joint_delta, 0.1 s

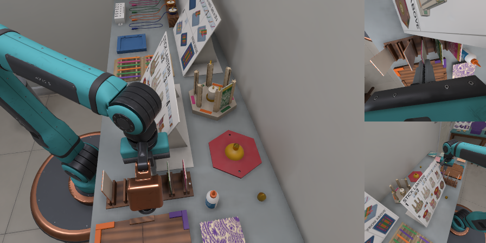R joints 1 -21 120 -6 77 58, 456 -32 145, 6 -11 -99, 85 52 0, 3. Base. Camera 648 -237 700, -25 55 -79, 92 39 -2

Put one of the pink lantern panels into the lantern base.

R502497433508561441497 B500500500
